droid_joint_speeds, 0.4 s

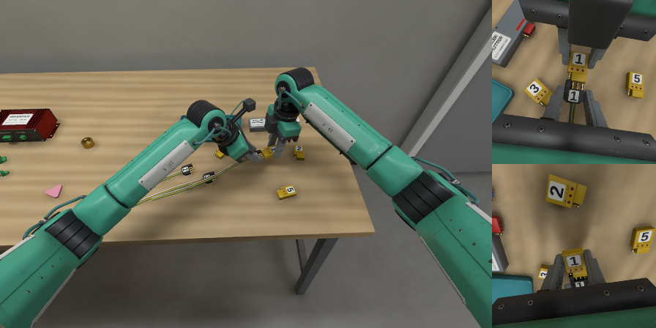R joints 56 15 -53 72 -121 99 112, 671 -72 51, -8 15 -98, -93 -36 2, 31. L joints 43 17 -48 89 -125 73 -22, 648 -13 54, 22 -54 -81, -93 -36 -1, 31. Torso joints 649. Camera 133 1 635, 63 1 -77, 2 -100 0

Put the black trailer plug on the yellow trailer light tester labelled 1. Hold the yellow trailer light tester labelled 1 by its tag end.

[0.00, 0.00, 0.00, 0.00, 0.00, 0.00, 0.00, 1.00, 0.03, -0.07, -0.01, -0.08, 0.02, -0.03, -0.03, 0.81, 0.000]
